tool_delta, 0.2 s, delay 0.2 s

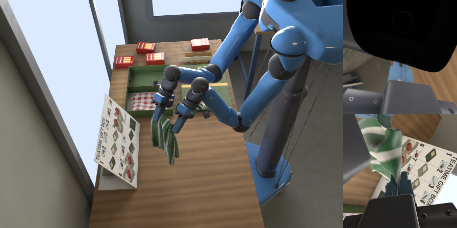R -112 1078 940, -35 86 -37, -59 -51 -63, 7. L -26 1076 865, -48 76 -44, 49 65 58, 4. Base. Camera 1397, -3 75 67, 100 4 0

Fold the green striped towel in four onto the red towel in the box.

R418464480500492516497 L586521489496510516496 B500500500
